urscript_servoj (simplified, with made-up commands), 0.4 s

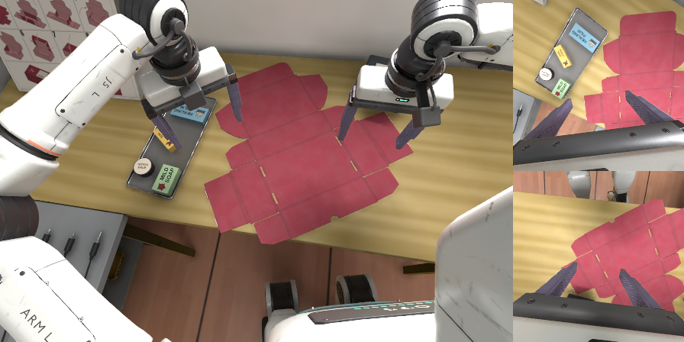R joints 107 26 -91 96 -74 95 -92, 441 -84 151, 0 0 -100, 30 95 0, 102. L joints 115 43 -102 88 -72 96 -115, 495 248 171, 0 0 -100, 36 -93 0, 128. Torso joints 269. Base. Camera 185 133 643, 39 4 -92, -8 -99 -8
right: servoj([1.8709, 0.4538, -1.5841, 1.6777, -1.2885, 1.6594, -1.6048])
right: rq_move(51)
left: servoj([2.0147, 0.7575, -1.7865, 1.5420, -1.2573, 1.6763, -2.0098])
left: rq_move(0)
set_torso([0.269])
set_base([0.000, 0.000, 0.0000])

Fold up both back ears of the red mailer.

right: servoj([1.8625, 0.4192, -1.6580, 1.6227, -1.3063, 1.5853, -1.0376])
right: rq_move(158)
left: servoj([2.0272, 0.7240, -1.8725, 1.6117, -1.2292, 1.5699, -1.2133])
left: rq_move(148)
set_base([0.000, 0.000, -0.0003])
